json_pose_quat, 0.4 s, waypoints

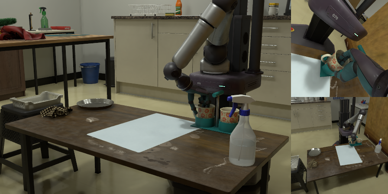R 273 42 503, -11 13 -99, -88 45 16, 26, tips 15 24 124, 23 66 126, 5 66 125, -10 40 59, -22 40 54. Base. Camera 1644 780 916, -78 -59 -22, -60 80 0
{"arm": {"position": [0.273, 0.042, 0.503], "rotation": [0.012, 0.520, -0.850, -0.085], "gripper": 0.026, "thumb": [0.015, 0.024, 0.124], "index": [0.023, 0.066, 0.126], "middle": [0.005, 0.066, 0.125], "ring": [-0.010, 0.040, 0.059], "little": [-0.022, 0.040, 0.054]}, "base": [0.000, 0.000, 0.000]}

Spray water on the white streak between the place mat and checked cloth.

{"arm": {"position": [0.273, 0.043, 0.507], "gripper": 0.025, "thumb": [0.015, 0.027, 0.124], "index": [0.023, 0.067, 0.126], "middle": [0.006, 0.067, 0.125], "ring": [-0.010, 0.041, 0.064], "little": [-0.021, 0.039, 0.058]}}
